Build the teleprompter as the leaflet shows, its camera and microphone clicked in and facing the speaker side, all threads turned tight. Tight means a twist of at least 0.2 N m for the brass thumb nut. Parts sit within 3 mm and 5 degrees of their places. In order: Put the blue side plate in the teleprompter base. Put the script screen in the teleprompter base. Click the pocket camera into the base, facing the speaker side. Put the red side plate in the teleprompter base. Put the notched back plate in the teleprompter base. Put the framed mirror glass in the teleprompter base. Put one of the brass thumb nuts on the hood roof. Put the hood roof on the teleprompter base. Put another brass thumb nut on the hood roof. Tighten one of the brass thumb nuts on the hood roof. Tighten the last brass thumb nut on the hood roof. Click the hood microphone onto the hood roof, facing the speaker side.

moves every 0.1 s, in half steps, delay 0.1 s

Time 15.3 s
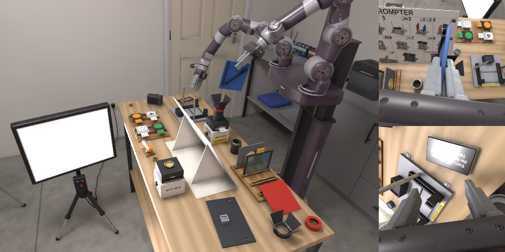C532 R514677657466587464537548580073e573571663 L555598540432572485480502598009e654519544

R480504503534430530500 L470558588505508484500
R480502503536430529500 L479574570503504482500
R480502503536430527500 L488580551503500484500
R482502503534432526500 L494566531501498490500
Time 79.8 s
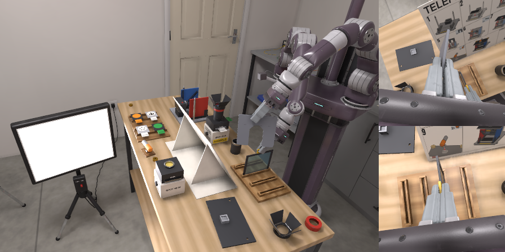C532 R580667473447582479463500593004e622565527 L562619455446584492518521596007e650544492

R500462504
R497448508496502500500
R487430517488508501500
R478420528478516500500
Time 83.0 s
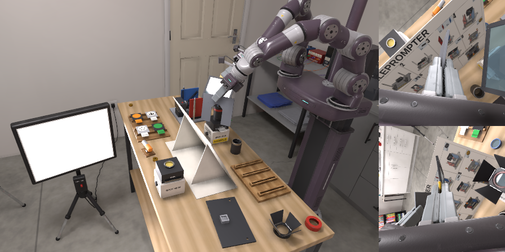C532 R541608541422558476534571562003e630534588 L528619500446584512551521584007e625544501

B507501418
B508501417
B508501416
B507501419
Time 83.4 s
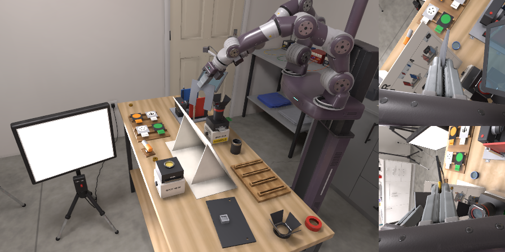C532 R537608573419558496548571552003e636534596 L516619536451584524569521569007e610544513

B507501420
B507501425
B507501428
B506501435
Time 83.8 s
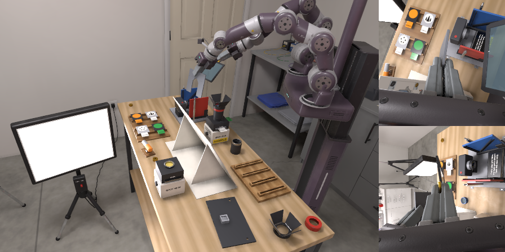C532 R542608606420558516560571538003e644534604 L512619576459584536585521549007e596544532

B505500442
B505500449
B504501457
B503501464
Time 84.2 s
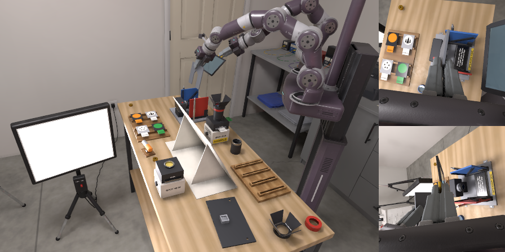C532 R548608624423558527564571529003e648534607 L514619598464584541591521537007e592544541

B502500474
B502500483
hold
hold
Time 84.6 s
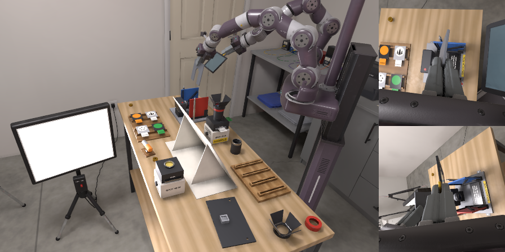C532 R552608632426558533566571525004e652534608 L516619609467584544593521530007e590544548

hold
hold
hold
hold
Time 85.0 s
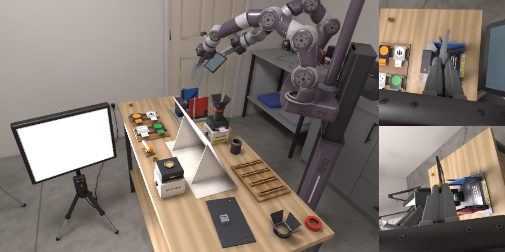C532 R552608632426558533566571525004e651534608 L516619608467584544593521530007e590544548

L492506503502500498500
L482516505506498494500
L467530508509496489500
L453540511511496485500
L449544514513496485500
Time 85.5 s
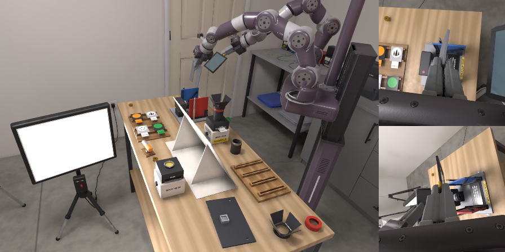C532 R552608632426558533566571525003e651534608 L512622610471584546593515532007e584549549

L451544514513494485500
L463532511511496489500
L476518506508498493500
L490506503504498498500
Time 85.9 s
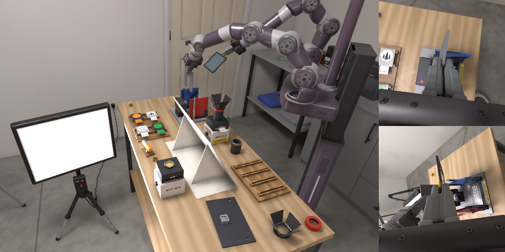C532 R552608632426558533566571525004e652534608 L502632613479583552593502536007e573562552

hold
hold
hold
L504504496
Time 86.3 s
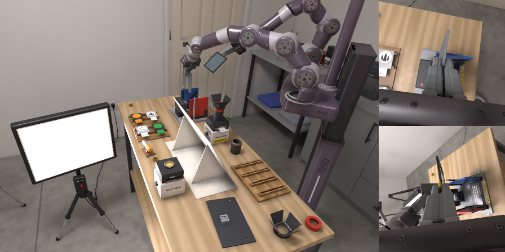C532 R552608632426558533566571525004e652534608 L500633613479582553593500536007e571564552

L503512492
L503520490500498500500
L503526490
L504528494
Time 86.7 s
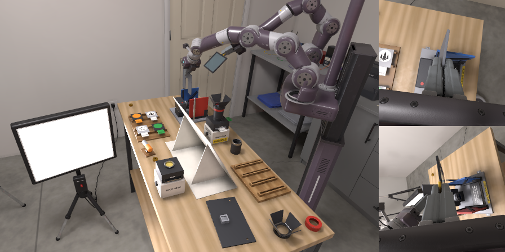C532 R552608632426558533566571525004e652534608 L500636612479582553593500537007e571565552

L504528496
L504530498
L502534500
L502546500
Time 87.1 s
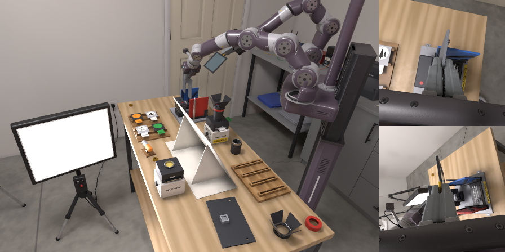C532 R552608632426558533566571525004e652534608 L501642611479582553593500537007e570567552

L502558500
L502564498
L502566498
L502560498
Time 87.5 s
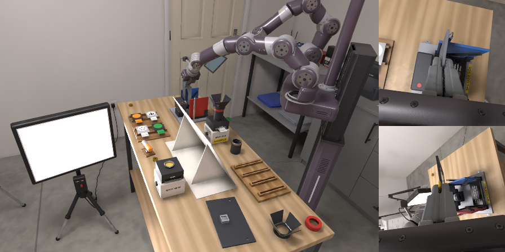C532 R552608632426558533566571525003e652534608 L501654611479582553593500537007e568575553

L502552500
L502542500
L504532500
L502522498
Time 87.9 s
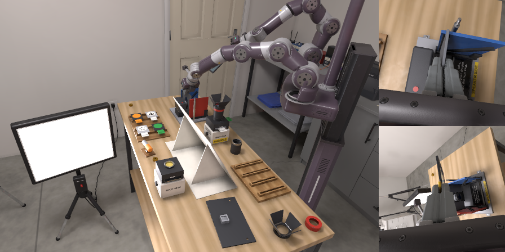C532 R552608632426558533566571525004e652534608 L501666611479582553593500537007e566583554

L504516498
L502510498
hold
hold
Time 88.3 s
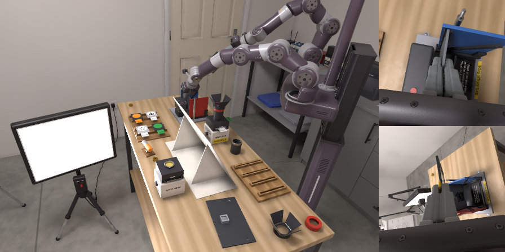C532 R552608632426558533566571525004e652534608 L501670611479582553593500537007e566586554

hold
L502502500500500500513
hold
hold
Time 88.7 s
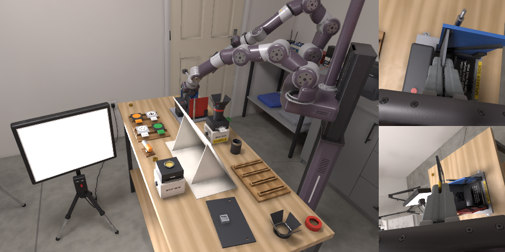C532 R552608632426558533566571525004e651534608 L501671611479582553593500537020e566587554

L502496500500500500500
R504504498 L504492496
R504518496 L507484491
R502540496e476518502 L511472483
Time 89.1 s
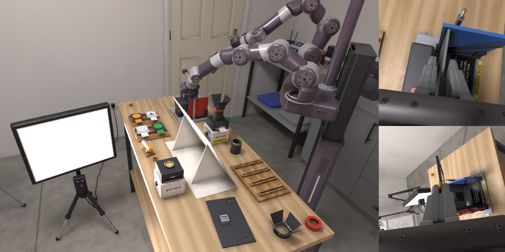C532 R552609632426558533566571525004e651534608 L501670611479582553593500537020e566586554

R500564494e464528501 L512458473
R499580492500498502500e456538501 L515446463
R501592492e448542500 L523436454
R503588492e446542500 L528430448
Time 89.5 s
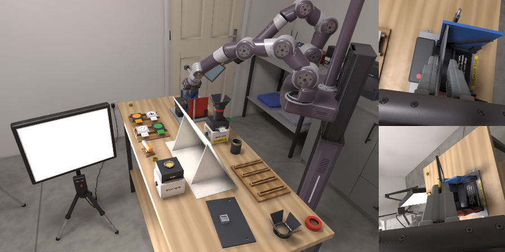C532 R552624631425558533566571525004e645540608 L503661604478582553593500537020e568578550

R503584492500498500500 L532428442
R504568494 L536428437498500498526
R504548496 L537426435
R504526498 L537426435
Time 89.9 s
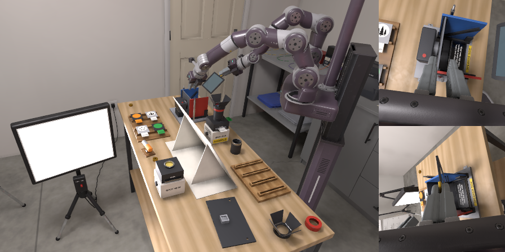C532 R551640629425558532566571526004e635549608 L509646592478582553593500538035e576562542

L535426435
R502500500 L534430439
R502498500 L532436442
L527448454
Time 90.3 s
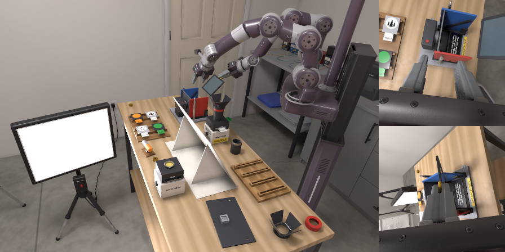C532 R552643629425558532566571526004e633552608 L516631579478582553593500538046e585549534

L520462466
L513476481
hold
hold
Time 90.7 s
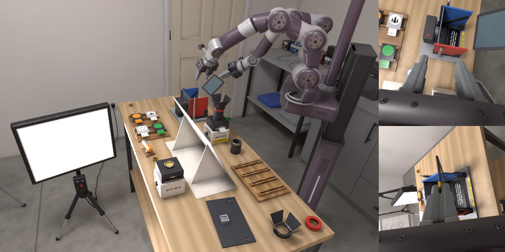C532 R552643629425558532566571526004e633552608 L519624573479582553593500538046e591543530

L502498500
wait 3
R504498500
hold
hold
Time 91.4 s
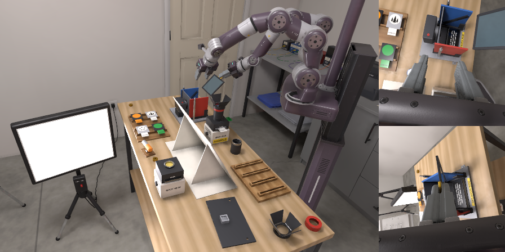C532 R552643629425558532566571526004e633552608 L519624573479582553593500538046e591543530

hold
R498500498
R494504496502500500500
R488508495
R482512495
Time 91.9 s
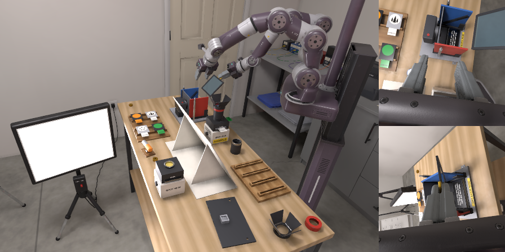C532 R550644628425558533566570526004e632552608 L519624573479582553593500538046e591543530

R482514495
R486514495
R487514493
R487514493 L504498500
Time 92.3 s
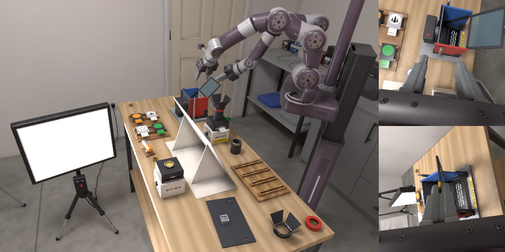C532 R546647627425558533566570526004e628556607 L519624573479582553593500538046e591543530

R483518491
R477526490500502500500
R469534486
R465540483
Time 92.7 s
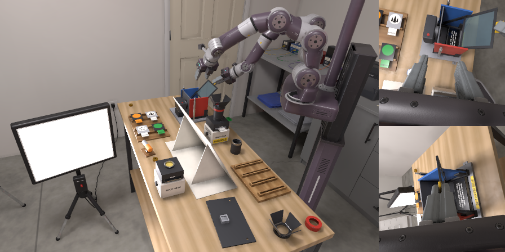C532 R541652626426558533566570526004e623560606 L519624573479582553593500538046e591543530

R463544483
R460546481500498500500
R463544483
R467538484
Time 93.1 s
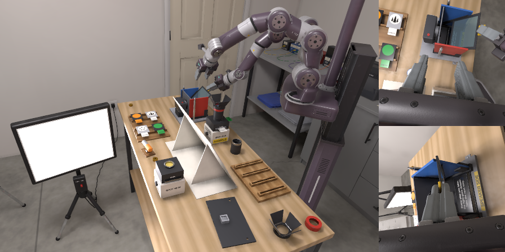C532 R532662622426558533566570526004e615570604 L519624572479582553593500538046e591543530

R475530488
R481524489
R487516493
R492510495
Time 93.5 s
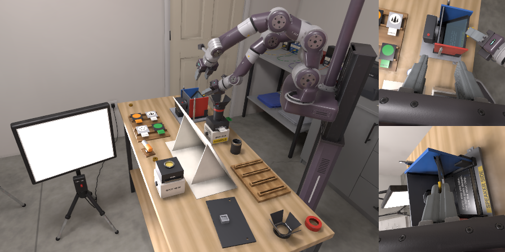C532 R526669620425558533566570526004e610578602 L519625572479582553593500538046e591542530

R496506498
hold
hold
R500504498
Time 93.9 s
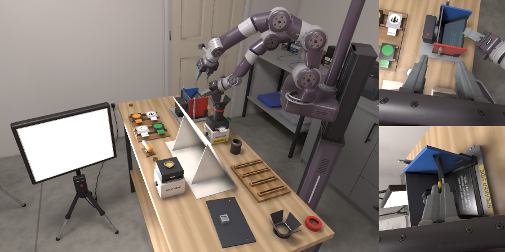C532 R525669619425558533566570526004e609580602 L520624573479582553593500538046e591543530

hold
hold
R500504498502502500517
hold
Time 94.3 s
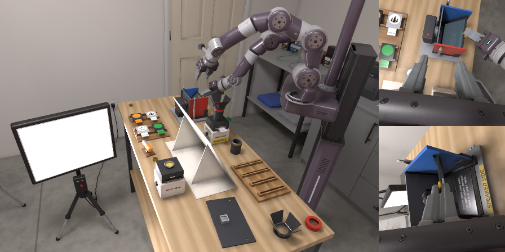C532 R525670619425558532566570526009e609580602 L520624573479582553593500538046e591543530

hold
hold
R506494502
R512490499
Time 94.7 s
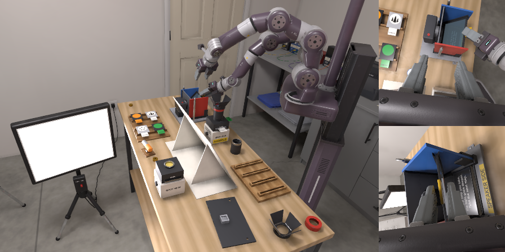C532 R525670619426558534566570526020e608580602 L519625572479582553593500538046e591543529

R518486495
R529478488
R541472485502498498500
R547476487505496492500
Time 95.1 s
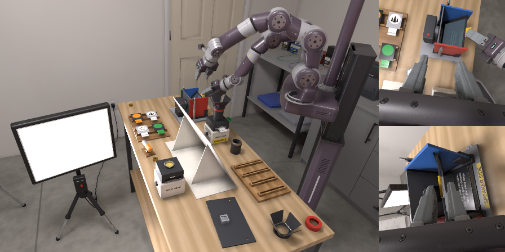C532 R529667617426558533566570526020e610577601 L519625572479582553593500537046e591543530

R544488493511494485530
R532500500513494483500
R520506503511494485500
R510506503507496489500
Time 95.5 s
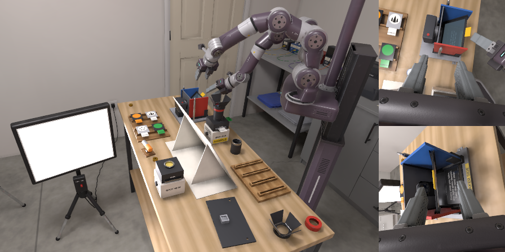C532 R537665616431563535572560535050e613570599 L519625572479582553593500538046e591543530

hold
hold
hold
hold
hold
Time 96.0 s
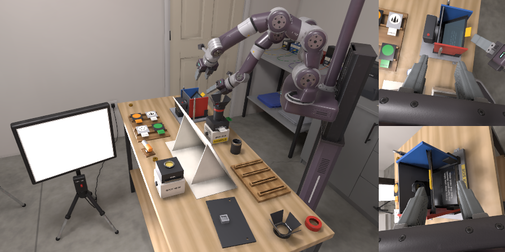C532 R538666616432564535573558536050e613570599 L519624572479582553593500538046e591543530

B499501499
B496502497
B491505495
B485507492
B480510489
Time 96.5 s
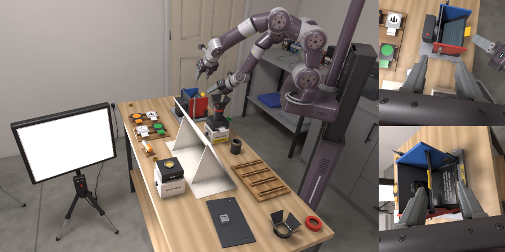C532 R539666616432564536574558536050e615570598 L520625573479583553593500537046e592542529

B475513486
B470516483
B466518481
B463520479
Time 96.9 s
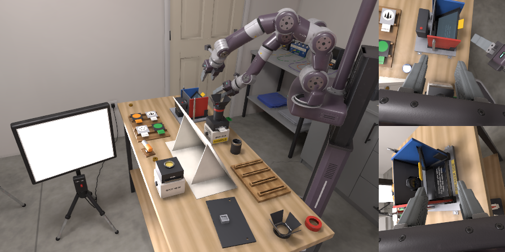C532 R549666611434564538575558533050e623570591 L529624569481582553594500533046e598542522

B459522476
B454524473
B450526471
B447528470
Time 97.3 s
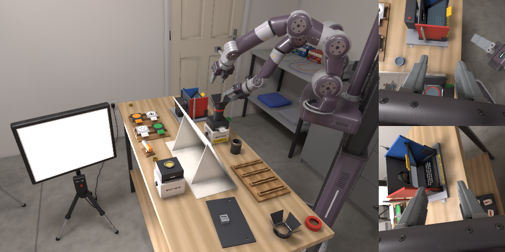C532 R564666604437564543577558527050e637570578 L541625563485583555596500526046e607542511

B444530468
B441532466
B439533465
R502498498 B438534465
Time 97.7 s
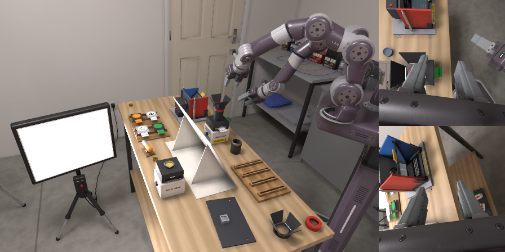C532 R585666591441564549579558520050e655570559 L558625553491582556599500517046e619542495

B436535463
B435536462
B434536462
B433537461
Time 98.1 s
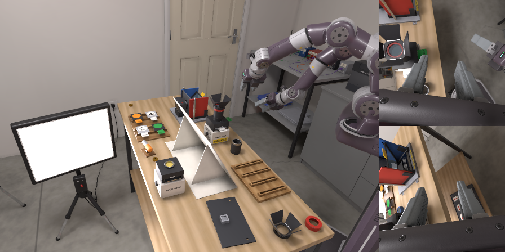C532 R607666575446564555581558511050e673570535 L576624539497582556600500506046e631543476

B432537461
B434536462
B435535463
B436535463
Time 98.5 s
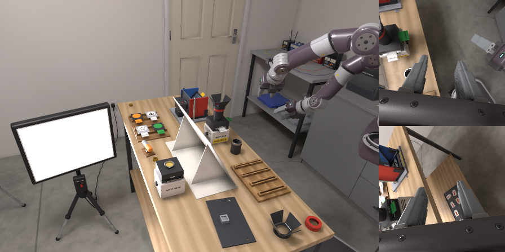C532 R629666554453564561582558502050e690570508 L594624523503582557600500495046e640543454

B438534464
B439534464
B441532466
B443531467
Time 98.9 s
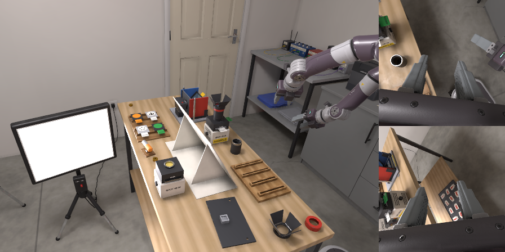C532 R646666534460564565581558493050e702570481 L608625506509582556599500484046e647543433

B446529469
B449527471
B452525473
B457523475
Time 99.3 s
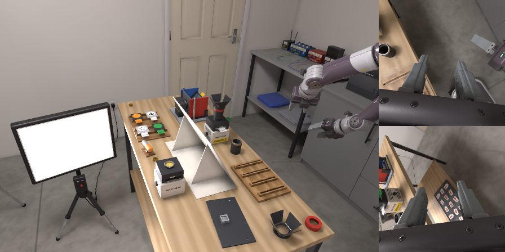C532 R661666512467564569580558485050e712570451 L620624488515582555597500474046e652543409

B461521477
B465518480
B468516482
B474514485
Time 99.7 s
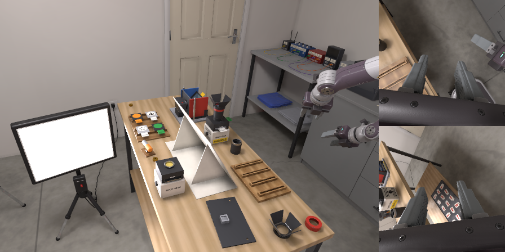C532 R668666499471564571579558480050e715570438 L626624478518582554595500468046e653543399

B478512488
B483509491
B488506493
B494503496
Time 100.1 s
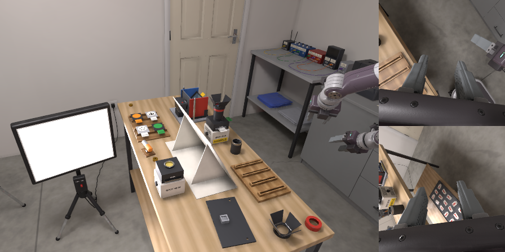C532 R673666489474564572578558477050e717570426 L630624470520582553594500465046e653543390

hold
B499503499
B497507497
B495511494
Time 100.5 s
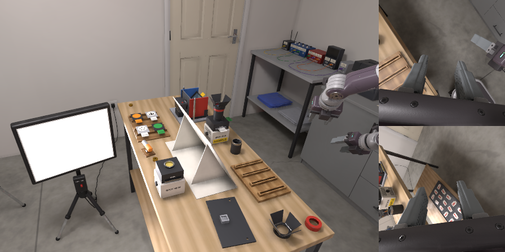C532 R673666489474564572578558476050e716570425 L630625470520583553593500464046e652543389

B493514492
B491518490
B489522488
B487526486
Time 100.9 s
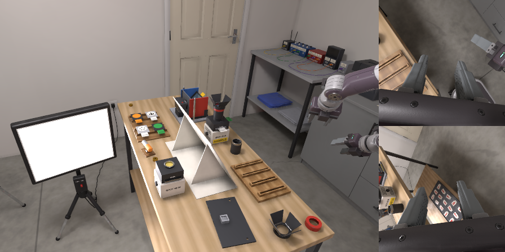C532 R672666485476564573578558475050e714570420 L628624467522582552593500462046e650542386

B486529484
B485532482
B483536480
B481540479
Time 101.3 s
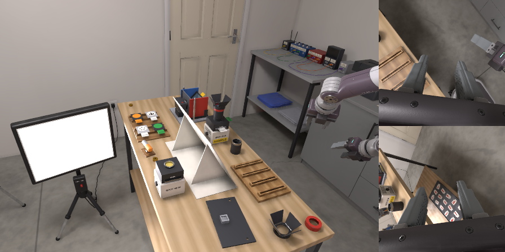C532 R668666477480564574576558471050e706570408 L624624461524582551590500457046e639542378

B480543477
B478546475
B477549474
B476551473
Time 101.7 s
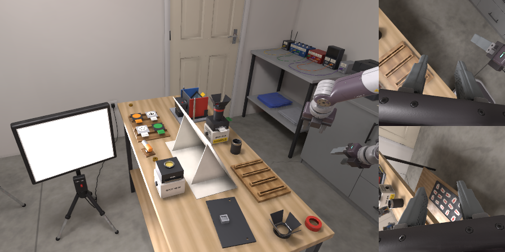C532 R663666467484564575574558466050e698570398 L618624454527582550588500452046e630542371

B475554471
B473557469
B473559468
B472561467
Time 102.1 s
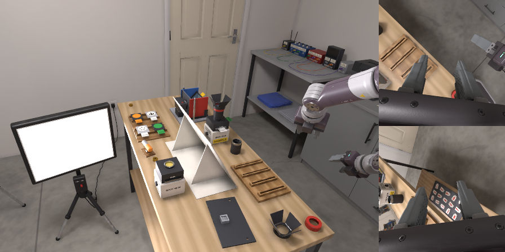C532 R656666454491564576571558460050e684570382 L609625444531583547583500445046e614543361

B471562466
B470565465
B470566465
B469567464
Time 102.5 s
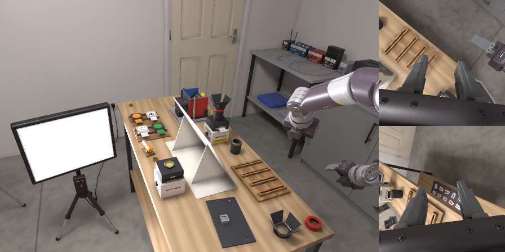C532 R645666439498564577567558453050e666570365 L598625434536582544577500436046e594543351

B469568463
B468569463
B468571462
B468571462
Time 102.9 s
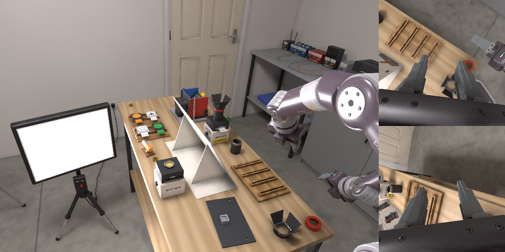C532 R632666425507564576561558446050e645570349 L585624425541582540570500429046e572543343

B468571462
B467571462
B468571462
B468570462
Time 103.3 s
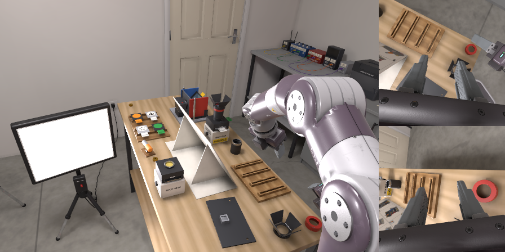C532 R617666411515564575555558440050e621570334 L570625417545582535561500421046e548543336

B468570462
B469568463
B469568464
B469566465
